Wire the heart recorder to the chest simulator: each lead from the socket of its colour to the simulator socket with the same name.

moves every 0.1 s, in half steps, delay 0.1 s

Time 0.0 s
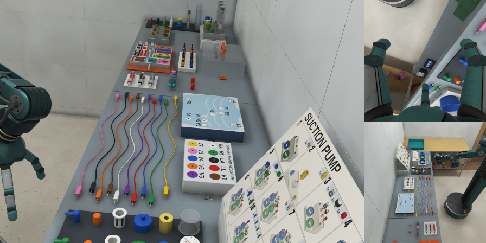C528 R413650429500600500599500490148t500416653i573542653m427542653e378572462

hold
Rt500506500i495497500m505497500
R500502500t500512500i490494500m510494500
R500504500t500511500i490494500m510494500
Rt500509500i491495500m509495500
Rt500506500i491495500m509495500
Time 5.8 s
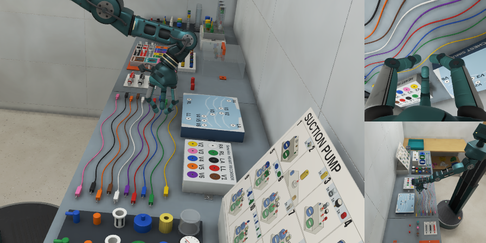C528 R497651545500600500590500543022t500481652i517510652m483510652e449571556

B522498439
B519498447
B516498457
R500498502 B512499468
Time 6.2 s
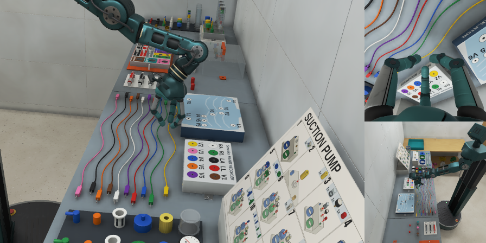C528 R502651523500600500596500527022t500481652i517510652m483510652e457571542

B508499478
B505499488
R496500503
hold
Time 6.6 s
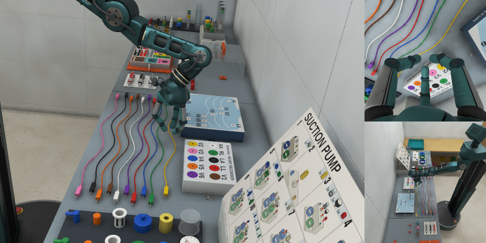C528 R504650517500600500598500521022t500481652i517510652m483510652e461571537

hold
hold
hold
B500500500
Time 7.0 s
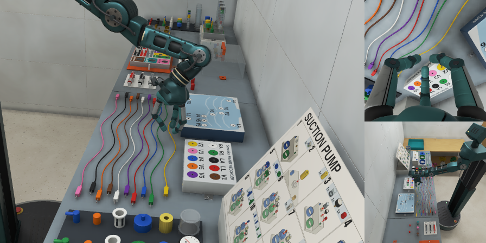C528 R503650517500600500598500521022t500481652i517510652m483510652e461572537

R500490500e500490500
R500474500e500474500
R498464500e500462500
R498466500e500464500
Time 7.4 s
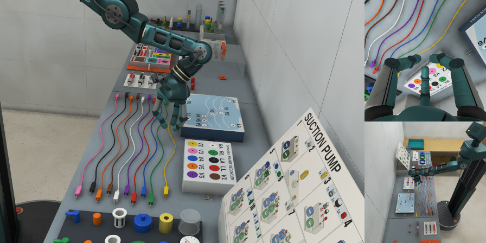C528 R504647517500600500598500521022t500481652i517510652m483510652e461569537

R498478500e500478500
hold
hold
hold
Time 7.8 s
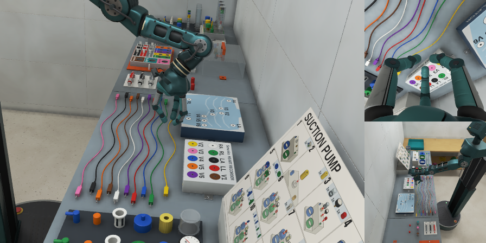C528 R503643517500600500598500521022t500481652i517510652m483510652e460564537

hold
hold
R504508512502504498500
R508518523503508493500
R512526537506512489500
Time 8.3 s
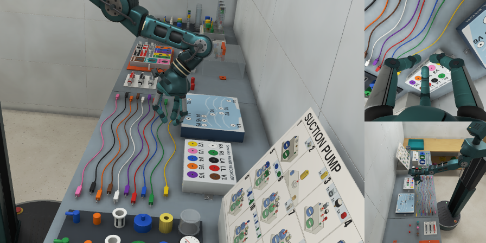C528 R504644518500600500598500520022t500481652i517510652m483510652e461564537

R514532546508518487500
R514536559510524486500
R515538568512528486500
R512532571514530488500
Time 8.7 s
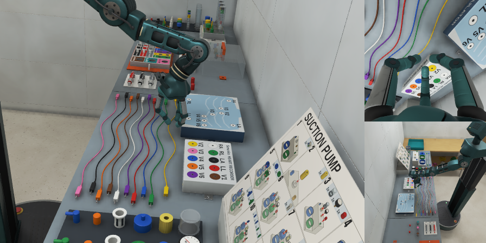C528 R507650528510599505599490507022t500481652i517510652m483510652e458569540

R512522571516532487500
R507512570516532489500
R503504566515532493500
R501500565516534497500
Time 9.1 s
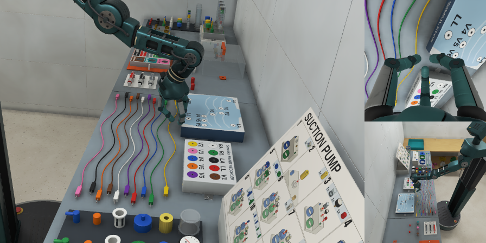C528 R510655543520597512597482483022t500481652i517510652m483510652e453577545

R498496563516534499500
R494494562518532499500
R492492560518532501500
R491490558517532503500
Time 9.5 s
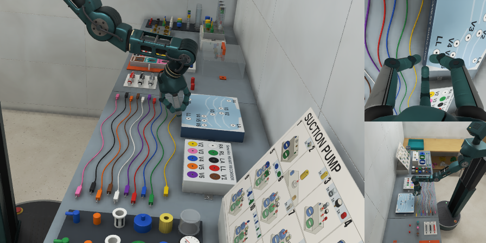C528 R509655557525595517589484457022t500481652i517510652m483510652e447583548

R489488557517532505500
R487490555518532509500
R484490553518532511500
R484490551518530511500
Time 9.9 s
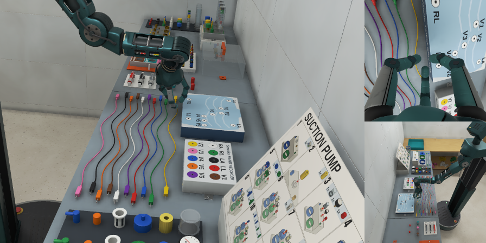C528 R507652569525594522577495436022t500481652i517510652m483510652e441589551

R480490552518530513500
R480492550519528515500
R480494548519528515500
R477498546519528515500
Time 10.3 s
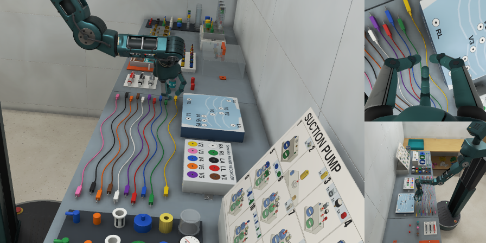C528 R503650581522593529560511421022t500481652i517510652m483510652e435592554

R477500546519526517500
R477500544519526519500
R477500544519526519500
R475504543518524521500
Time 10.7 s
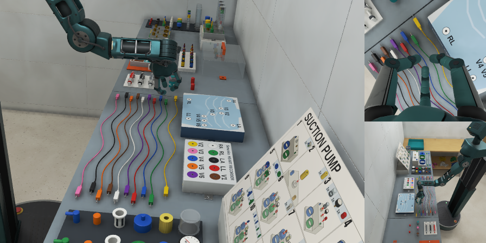C528 R498650591517591538541529413022t500481652i517510652m483510652e430595555

R475510543518522521500
R474520541520522521500
R474532539520522523500
R476536536520520523500
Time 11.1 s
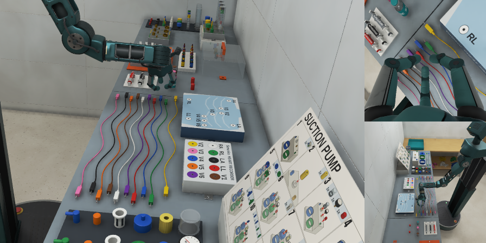C528 R493652600510587547520545413022t500481652i517510652m483510652e425598557

R477536534518518521500
R482540527515514518500
R487542518510510513500
R495538507
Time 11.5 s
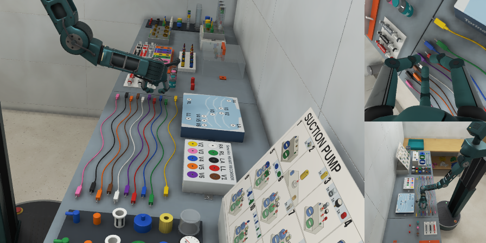C528 R488660608503582558500558418022t500481652i517510652m483510652e425598558

R498532502
R500518500
R500506500
hold
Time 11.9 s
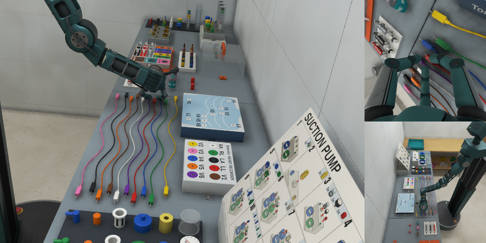C528 R487666609502581559497559420022t500481652i517510652m483510652e428596558

hold
R502508502
R502518502
R502522502
